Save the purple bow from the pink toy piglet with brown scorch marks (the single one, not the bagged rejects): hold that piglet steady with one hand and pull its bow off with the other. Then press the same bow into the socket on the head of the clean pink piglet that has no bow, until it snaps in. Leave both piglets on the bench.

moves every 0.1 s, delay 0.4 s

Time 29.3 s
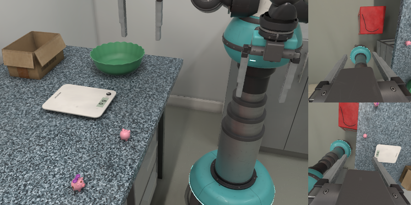C534 R488571436499600500403499526080e475522501 L556590392500600500404500527080e622539384

hold
R500501499
R497503494498500500500
R493507485495499500500
R489511475491499499500e490517493
R485516466488499499500e487524491
R481520459486499499500e486528489
R478524454484499500500e486534488
R476528449481500501500e486543488
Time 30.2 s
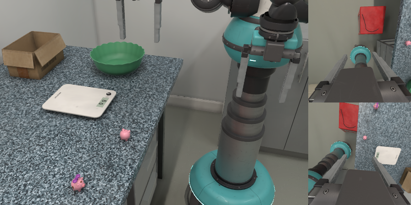C534 R487572433499600496403500525080e474523500 L556590392500600500404500527080e622539384

R473532448480501501500e489546489
R472535450480501502500e492550490
R471538454481502503500e496555492
R471541459481503504500e501555494
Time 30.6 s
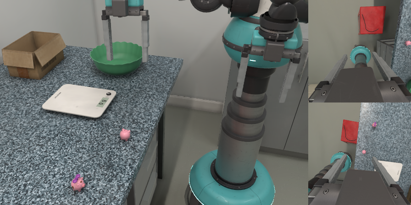C534 R479580416501597477403507523080e468535495 L556590392500600500404500527080e622539384

R473544465483504506500e506555496
R475545474485504507500e510552499
R479544481487504507500e513547501
R483543488490503507500e516543503
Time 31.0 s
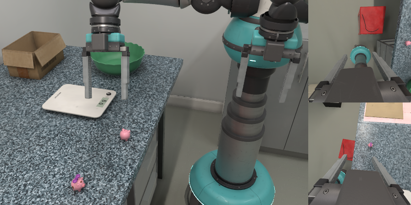C534 R467595395498587450403511522080e465556491 L556590392500600500404500527080e622539384

R488539494492503507500e516536503
R491535498494503506500e516531505
R494528500496502505500e514525504
R497520501497501504500
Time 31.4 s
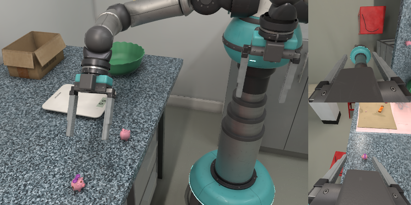C534 R456614383488573433404508525080e468578490 L556590392500600501404500527080e622539384

R499512501
R500505501
R500501500
hold
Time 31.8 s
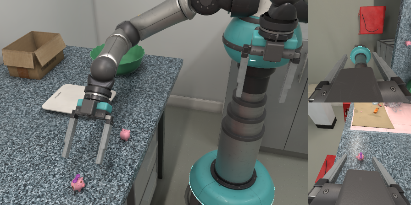C534 R451629382480566427404502528080e475592492 L556590392500600500404500527080e622539384

hold
R497509493500500500476
R495517486
R495521483
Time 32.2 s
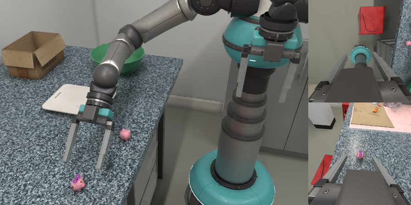C534 R451633382479564426404500528080e477594493 L556590392500600500404500527080e622539384

R496519485
R498515489
R499511493
R499506497
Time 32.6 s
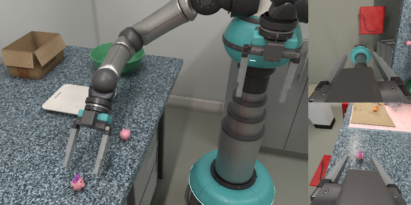C534 R450635380479564426404501528072e477596489 L556590392500600500404500527080e622539384

R500502499
hold
hold
R500500500500500501460
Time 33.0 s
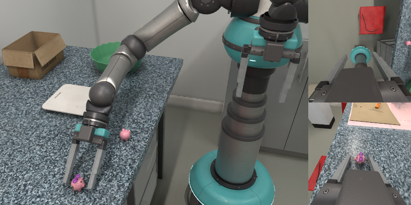C534 R448643374478564427404500529056e479600483 L556590392500600500404500527080e622539384

R500500500500500501460
R500500500500500500460
R499500500500500500460
R499500500500500500462
hold
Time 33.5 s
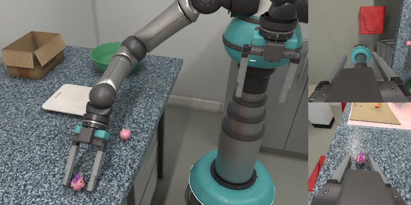C534 R448643374478564426404500529056e480600483 L556590392500600500404500527080e622539384

hold
hold
R500488501
R500477502501499500500
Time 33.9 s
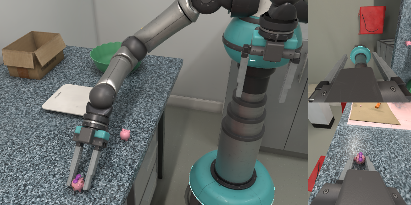C534 R448643374478564426404500529033e480600483 L556590392500600500404500527080e622539384

R504477508503495502500
R508483515505491504500
R511490522507489506500
R512494525509487507500 L499500501500500501460
R513496526509486507500 L491503504500502504460
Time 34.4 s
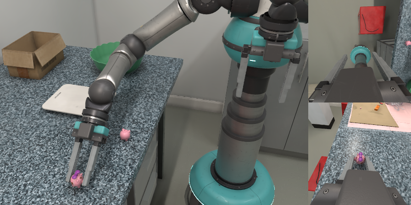C534 R448639374478565427404500528033e478598484 L556590392500600500404500527080e622539384

R513496526509486506500 L482506508501504507463
R512497527509486506500e491467514 L473509512501505511500
R512497526509486507500e494471513 L467511515501506514500
R513497526509486507500 L464512517502508515500
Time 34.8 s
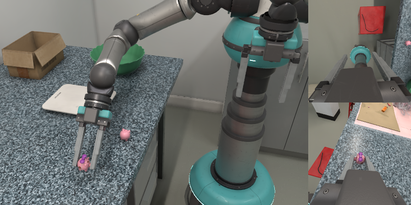C534 R453634383484570431401489512033e473588491 L555590392499600501404499527076e622539384

R513497526509486506500 L464513517502508515500
R513497527509486506500 L464513517502507516500
R512496527509487507500 L463512518502507516500
R513496526509487507500 L463511518501508516500
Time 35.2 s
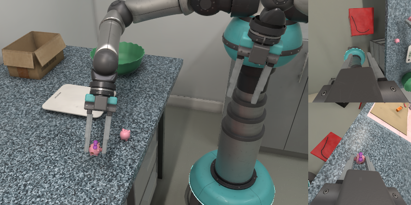C534 R459632394490578438403479489033e469574498 L545594397484599503407484534040e620543383

R513497525509486507500 L464511517501508516500
R516497524509486507500 L465511518502508516500
R518496522509486507500 L465511518502507516500e491523503
R519496520509486507500 L464511518501507515500
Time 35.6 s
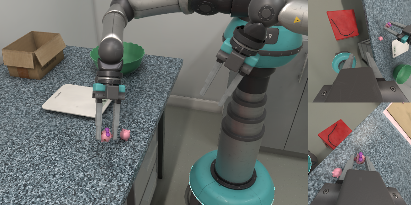C534 R464631404494584446409473469033e471573504 L531599404466594508416465542039e616552383

R520496520509487507500 L465512517501507515500
R521496519509487507500e500500500 L465516517502506513500
R521496517509487506500e499502498 L467520515501504509500
R516497513507490504500 L474519511500502505500
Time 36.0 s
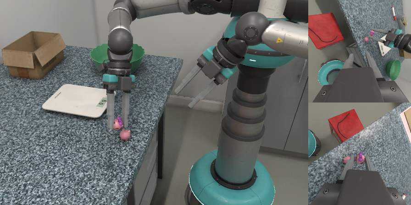C534 R472629416495590458423469445033e473574509 L514604413444581517434444550039e611563384

R511498509505493503500 L482515507
R506499504 L492508503
hold
hold
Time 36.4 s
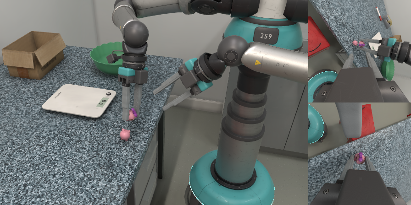C534 R480627423492594467437470429033e473574509 L500609420433570524449433554039e604573387

R500500500 L500500500
hold
hold
hold
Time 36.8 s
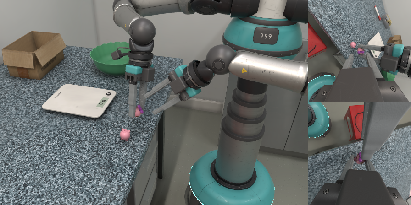C534 R484627426491596472444472422033e472573508 L494614423431568525452431554039e600576389

L495505504
L489510507499501500500
L487512509
L488511507499501500500
L490509505
L492508504
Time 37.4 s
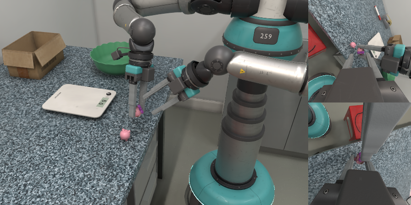C534 R484627426491596472444472422033e472573509 L493615423431568525452431554039e599577390

L493507503
L494506502
L496504501
hold
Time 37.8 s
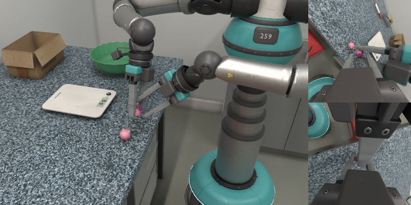C534 R484627426491596472444472422033e472573508 L487620427431568525453432556039e594579393

L500500500
L500500500500500500461
hold
hold
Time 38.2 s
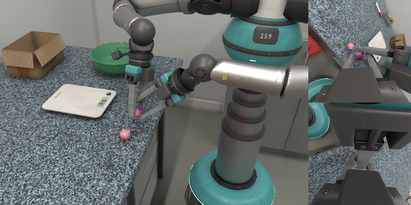C534 R484627426491596472444472422033e472573508 L485623428431568525453432556039e592580395

hold
hold
hold
L503497499
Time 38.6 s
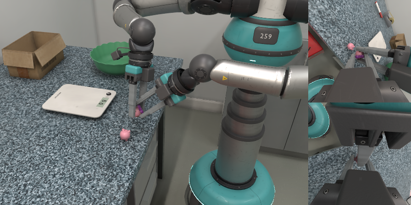C534 R484627426491596472444472422033e472573509 L485623428431568525453432556028e591581395

L506494498
L507491497
L507492498
L509492497
L510491497e510492493
L510489496
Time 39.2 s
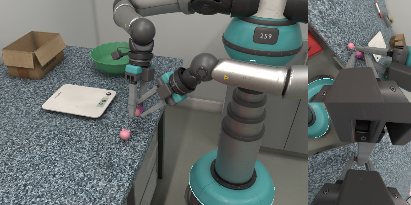C534 R484627426491596472444472422033e472573509 L487621427431568525453432556027e593580394

L510490496
L507493498
hold
hold
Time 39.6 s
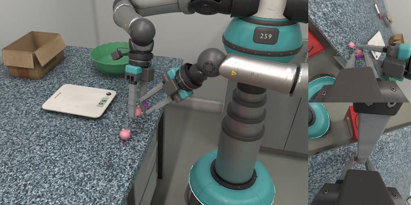C534 R484627426491596472444472422033e472573509 L490618426431568525453432556027e596578391

hold
R495501495498503498500
R488503490495507496500
R481504485493511495500
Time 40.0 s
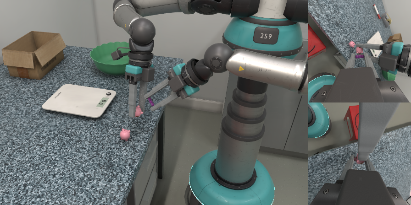C534 R484627426491596472444472422033e472573509 L493615425431568525453432556027e599576390

R478504481491514494500
R477504479490515493500
R478504479490515493500
R480504477490514493500
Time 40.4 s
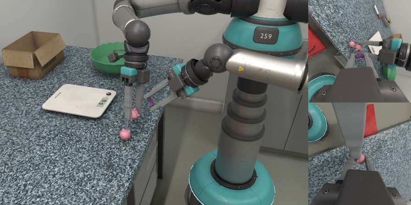C534 R480628423493595469438471427033e473574509 L493615425431568525453432556027e599576390

R482504475490514493500
R484503474490515493500
R485502473491515493500e494497487
R486503472491515492500e493496486
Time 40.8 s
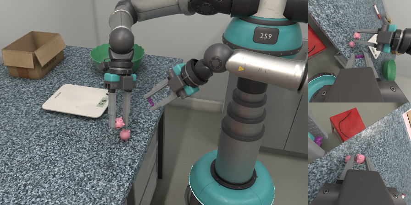C534 R470629414495590457421470447033e474577508 L493615425431568525453432556027e599576390

R487503472490515493500
R487503472490515493500
R487502472490514493500
R487503472491514493500
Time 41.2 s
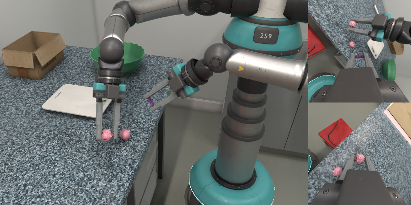C534 R463630403493584446408474470033e472577504 L493615425431568525453432556027e599576390

R487503472491515492500
R486502472490515492500
R486503473490515493500
R487505474491514494500
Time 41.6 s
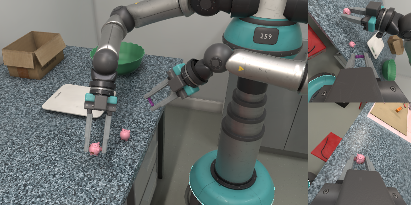C534 R458632392490577437402480492033e471580497 L493615425431568525453432556027e599576390

R489508477492512495500
R493516486495508496500
R498524495
R500522499
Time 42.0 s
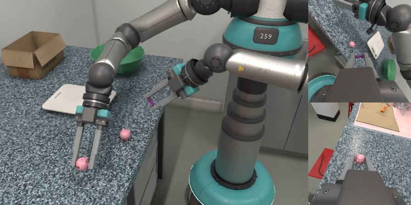C534 R451633379482568429402494519033e474592489 L493615425431568525453432556027e599576390

R500514500
R500507501
R500502500500500500523
R500501500
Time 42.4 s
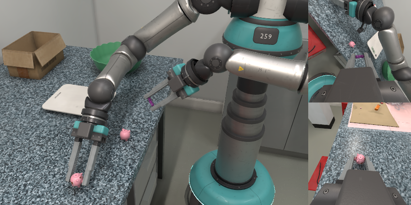C534 R448641374479564427404500528033e479600483 L493615425431568525453432556027e599576390

hold
hold
hold
hold
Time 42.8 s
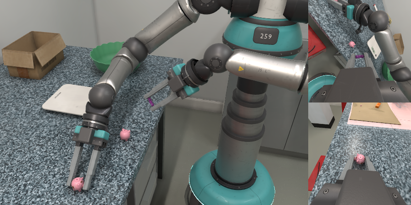C534 R448643374478564427404500528037e480601483 L493615425431568525453432556027e599576390

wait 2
R501488503
R501475507
R503465511500498500500 L500500500
R505464516500494500500
